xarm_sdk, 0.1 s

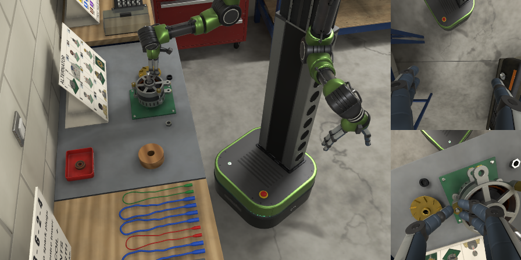R 403 -384 135, 3 4 -100, 69 72 5, 7, tips 0 -12 144, 12 12 146, -12 12 146. L 198 480 256, 0 0 -100, -81 59 0, 126, tips 0 75 145, 12 -74 147, -12 -74 147. Base. Camera 1175 893 1439, -40 -52 -76, -77 63 -3
right.set_servo_cartesian([403.1, -384.4, 135.4, 177.1, -0.1, 136.2])
right.set_gripper_position(49)
right.move_thumb(0.0, -12.5, 144.4)
right.move_index(11.5, 12.2, 145.5)
right.move_middle(-11.5, 11.7, 146.4)
left.set_servo_cartesian([198.4, 480.4, 256.0, -179.9, 0.0, -126.1])
left.set_gripper_position(850)
left.move_thumb(0.0, 75.2, 145.4)
left.move_index(11.5, -74.1, 146.5)
left.move_middle(-11.5, -74.1, 146.5)
base.move(0.0, 0.0, 0.0)

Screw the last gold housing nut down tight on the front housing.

right.set_servo_cartesian([401.9, -384.1, 135.9, 177.2, -0.1, 119.2])
right.set_gripper_position(2)
right.move_thumb(0.0, -8.5, 142.4)
right.move_index(11.5, 10.2, 144.5)
right.move_middle(-11.5, 7.7, 144.4)
left.set_servo_cartesian([198.2, 480.6, 255.9, -179.9, 0.0, -126.1])
base.move(0.2, -0.1, 0.0)
